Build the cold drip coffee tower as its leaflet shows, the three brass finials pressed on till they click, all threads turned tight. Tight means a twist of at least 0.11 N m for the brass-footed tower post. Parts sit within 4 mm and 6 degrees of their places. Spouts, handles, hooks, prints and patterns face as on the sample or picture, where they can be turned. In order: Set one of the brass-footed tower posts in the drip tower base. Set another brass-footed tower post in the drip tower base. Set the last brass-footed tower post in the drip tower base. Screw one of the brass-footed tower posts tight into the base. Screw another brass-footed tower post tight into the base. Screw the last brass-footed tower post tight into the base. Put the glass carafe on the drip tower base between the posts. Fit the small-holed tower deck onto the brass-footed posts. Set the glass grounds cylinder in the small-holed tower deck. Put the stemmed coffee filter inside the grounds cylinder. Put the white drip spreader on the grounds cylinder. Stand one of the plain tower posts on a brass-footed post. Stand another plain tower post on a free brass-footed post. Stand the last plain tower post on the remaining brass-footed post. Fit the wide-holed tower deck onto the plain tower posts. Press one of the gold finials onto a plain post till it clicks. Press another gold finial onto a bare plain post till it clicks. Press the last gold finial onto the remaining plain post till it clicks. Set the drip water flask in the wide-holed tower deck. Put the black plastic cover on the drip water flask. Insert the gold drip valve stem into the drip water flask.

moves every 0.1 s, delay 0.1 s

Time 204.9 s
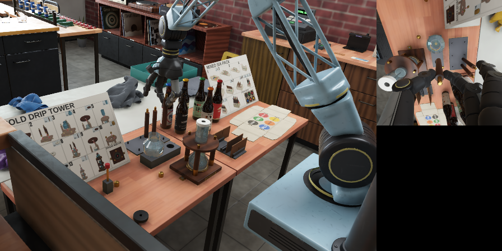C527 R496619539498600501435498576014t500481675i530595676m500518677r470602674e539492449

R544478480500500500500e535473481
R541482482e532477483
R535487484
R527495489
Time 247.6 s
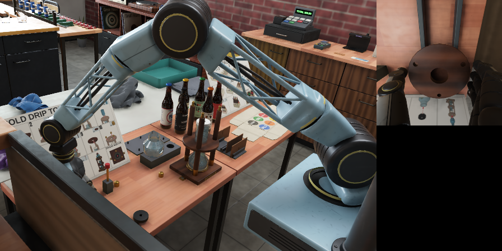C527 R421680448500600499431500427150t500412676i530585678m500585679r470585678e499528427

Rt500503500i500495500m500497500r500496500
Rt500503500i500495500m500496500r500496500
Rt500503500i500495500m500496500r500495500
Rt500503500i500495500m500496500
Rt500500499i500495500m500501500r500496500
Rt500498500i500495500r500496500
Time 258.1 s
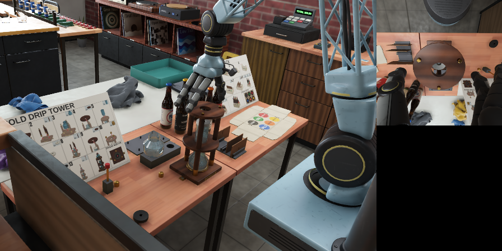C527 R525610521500600500431500427152t500411676i530624657m500586678r470622659e576473443

R473479489t500510500m500490500
R464474485t500510500m500490500
R458474482t500509500m500490500
R454478481t500507500m500490500
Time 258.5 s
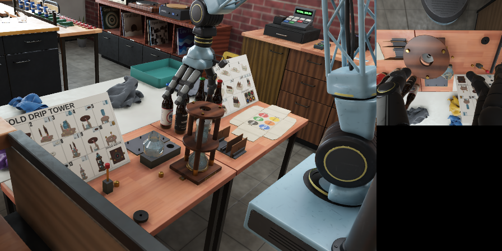C527 R510600514500600500431500427127t500423676i530625657m500573679r470623659e576472439

R456490482499500500500t500506500m500490500e482504496
R461503484t500506500m500489500
R469519488t500507500m500489500
R476532491t500508499m500489499
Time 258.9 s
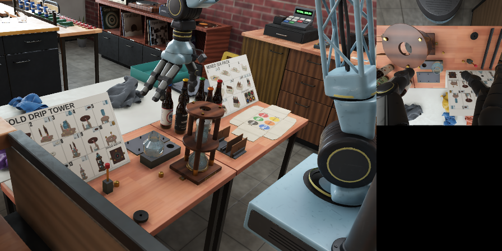C527 R497601508501600500431500427110t500429677i530625657m500562678r470623659e568474438

R485546494t500508499m500489499
R490554496500500500500t500508500m500489500
R496558499t500508500m500489501
R499559500t500509500m500489500
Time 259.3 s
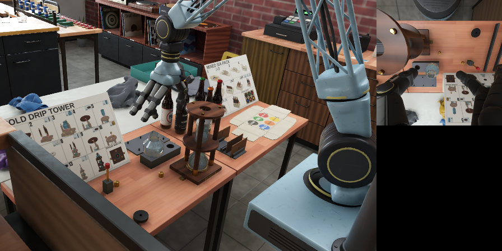C527 R492622506502600499431501427088t500438676i530625657m500549678r470623659e556480444

R501559500t500510500m500488500
R501558500t500510500m500488500e470521518
R501558500t500509500m500488500e469524519
R500558500t500510500m500489500
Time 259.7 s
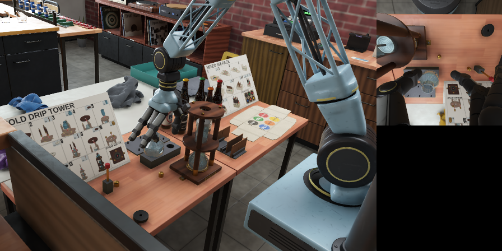C527 R492646506502600499431500427063t500449676i530625657m500534678r470623659e543490451

R500556501t500510500m500495500
R501551501t500511500m500496500
R501540500t500512500
R501529499t500512500
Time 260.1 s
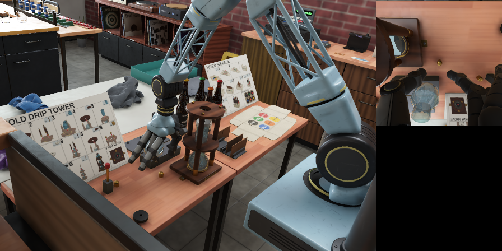C527 R492667506501600499431500427044t500460676i530625657m500528678r470623659e533500460

R500515500t500503499m500496499
Rt500511497i500496504m500482494r500499501
R500499500t500503500i500501500m500500501r500502498
Rt500504501m500505502r500502498
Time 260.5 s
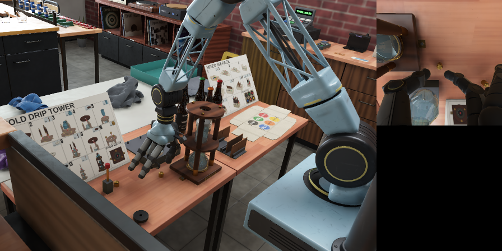C527 R492671506501600499431500427027t500470675i530624658m500520677r470623659e531503462

Rt500501501i500501499
Rr500503497
Ri500501499
hold
Ri500502498
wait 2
Ri500503497
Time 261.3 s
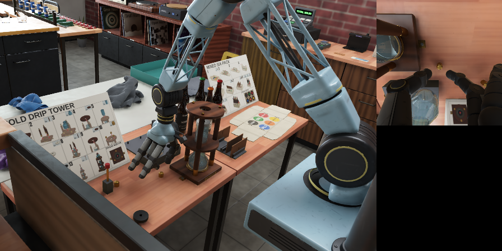C527 R492671506501600499431500427033t500470676i530623659m500527678r470622659e531503462

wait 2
R500506499
R499513499
R499519499
R499521499e488514506
R500520499
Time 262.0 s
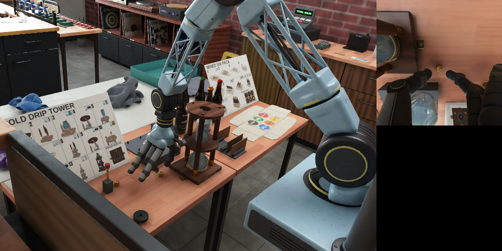C527 R492678505501600499431500427033t500470676i530623659m500527678r470622659e528507465

R500516500
R500509500
hold
hold
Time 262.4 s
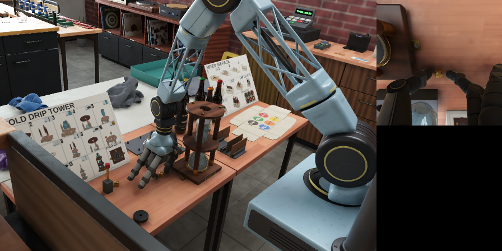C527 R491682505501600499431500427033t500470676i530623659m500527678r470622659e525510466

Rt500502500i500502498m500497500r500502498
Rt500505500m500494500
Rt500505500
Rt500505500m500494500
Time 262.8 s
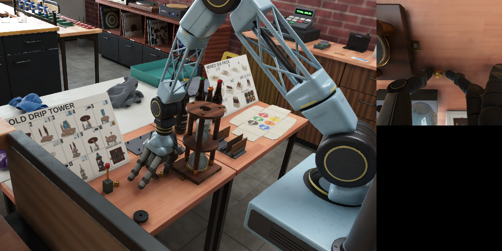C527 R491682505501600499431500427025t500474676i530622660m500522678r470621660e525510466

Rt500505500m500494500
Rt500505500m500494500
Rt500505500m500494500
Rt500503499m500494498
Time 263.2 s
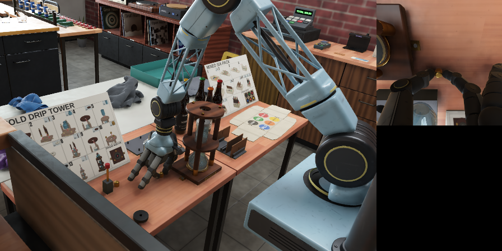C527 R491682505501600499431500427017t500478676i530622660m500517679r470621660e525510466

Rt500509496i500500499m500484493r500500499
Rt500516493i500496503m500474487r500496503
Rt500519492i500493505m500472485r500493505
R500496500i500494505m500471486r500494504
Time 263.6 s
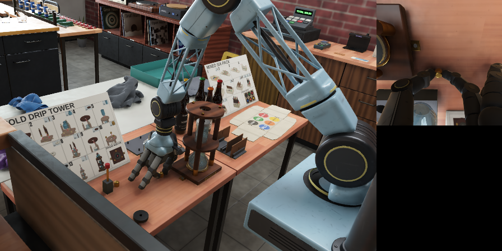C527 R491682505501600499431500427013t500479675i530616665m500515678r470615665e525510466

R500492500i500496503m500472486r500497502
R501486500r500499500
R501483500i500498501
R500487500
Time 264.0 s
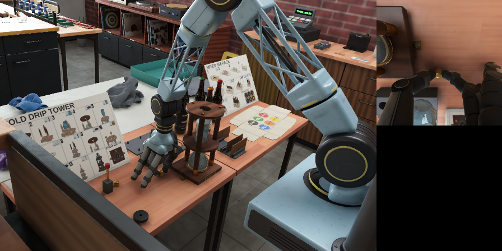C527 R492679505501600499431500427013t500479675i530610669m500515678r470605672e528506464

R500494500
Ri500496502r500505497
R500500500i500495503
R500499500i500494503
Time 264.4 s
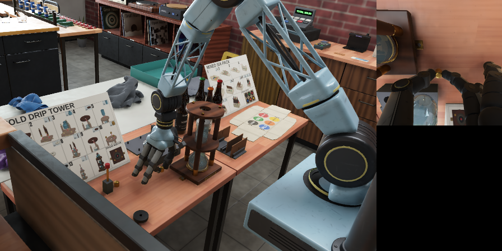C527 R492676505501600499431500427013t500479675i530606671m500515678r470604673e528506464

R500491500i500495503
R500480500
R500467499i500496502
R500458500i500498501
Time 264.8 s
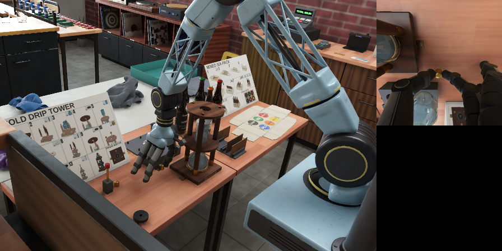C527 R492671505501600499431500427013t500479675i530601674m500515678r470608670e532501461

R500450500e522473476
R501446500i500499500e524473474
R500445499e526474476
R500445501e527476478
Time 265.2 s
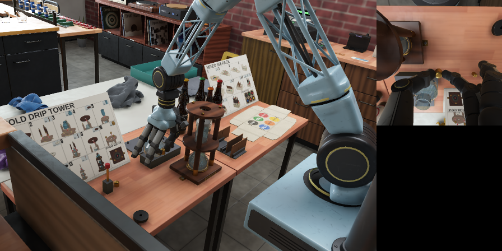C527 R492650505500600500431500427013t500479675i530598675m500515678r470608670e543490451

R500445501500503499500i500497501
R501445501499506500500
R503445503499509500500
R507447508499512500500
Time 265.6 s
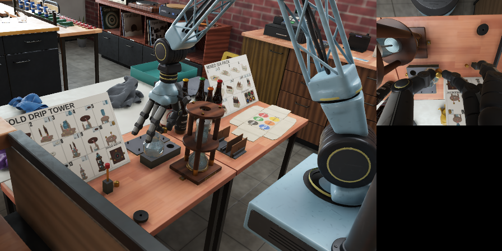C527 R492627505500600499428499431013t500479675i530595676m500515678r470608670e555481444

R513451512500513500500
R518455518500513500500
R525465524499512500500
R529475530499512500500
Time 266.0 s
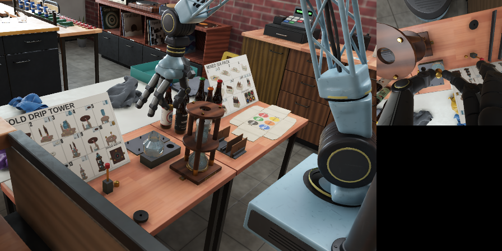C527 R497607511499600499416499445013t500479675i530595676m500515678r470608670e566476441

R533485534500513500500e507498504
R535490534500513499500
R531495530500512500500
R525500525500512500500
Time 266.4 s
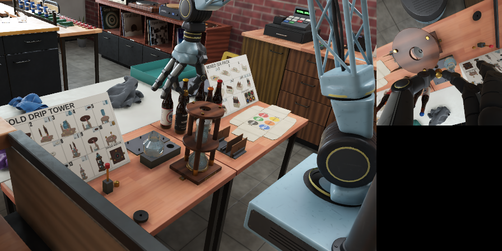C527 R512601527499600499407498463013t500479675i530595676m500515678r470608670e568475443

R515507515500509500500
R506512506500505500500
R502510502
hold
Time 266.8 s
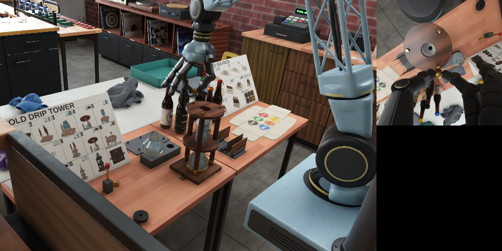C527 R516605531498600498404498472013t500479675i530595676m500515678r470608670e567476446

hold
hold
R499505500
R499510500
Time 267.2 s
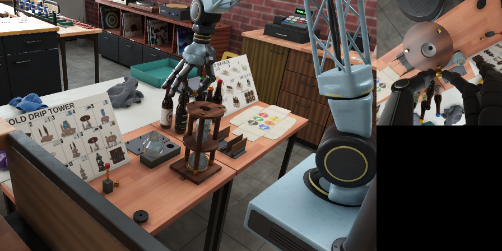C527 R516605531498600499404498472013t500479675i530595676m500515678r470608670e567477446

R499513500
R500512500501500500500
R500509500
R500507499
